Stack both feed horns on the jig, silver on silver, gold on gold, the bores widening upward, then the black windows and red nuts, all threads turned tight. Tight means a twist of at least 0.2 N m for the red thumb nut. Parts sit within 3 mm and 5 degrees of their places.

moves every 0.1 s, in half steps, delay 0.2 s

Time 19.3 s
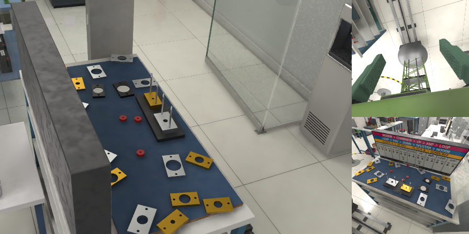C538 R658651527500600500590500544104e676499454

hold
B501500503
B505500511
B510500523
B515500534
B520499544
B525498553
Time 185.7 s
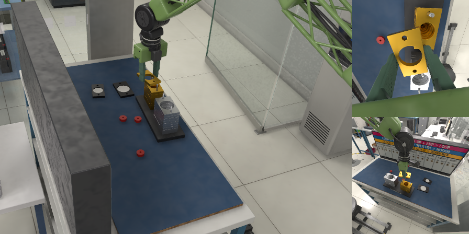C538 R490707563500600500581500558047e560574502

R507516516500522500500
hold
hold
hold
R500502500
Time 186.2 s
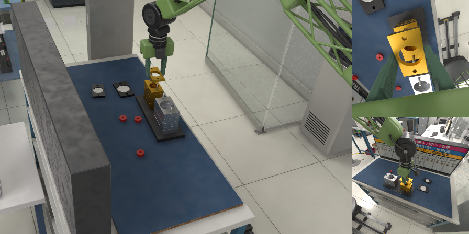C538 R494709570500600500593500537047e563577507

hold
R500502500
R500508500500500498500
R500514500
R500518500
R500520500
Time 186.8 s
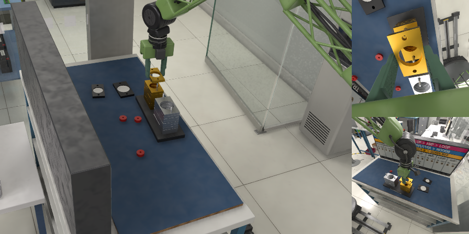C538 R494710570500600500593500538047e563578507

R500524500
R500522500
hold
R500500500
hold
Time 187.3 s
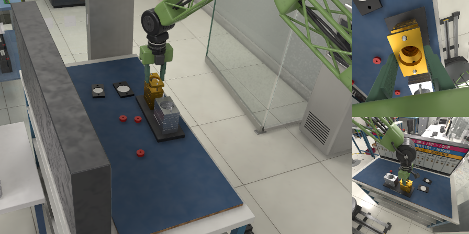C538 R494716570501600500593499538047e561581509

hold
R500512500
R500524500
R500524500
R500512500
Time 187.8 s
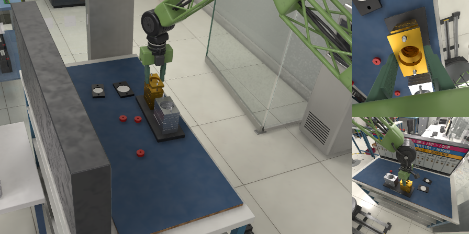C538 R494717570501600500593499538047e561582509

hold
R500502500
hold
hold
R500502500500500500513
hold
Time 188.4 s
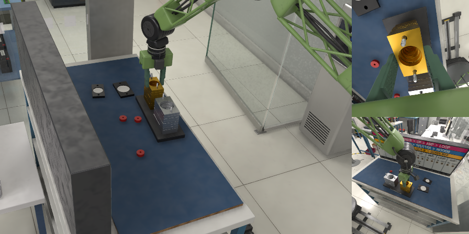C538 R494720570500600500593500537047e560584510

hold
hold
R500488500
R500470500
R500450500
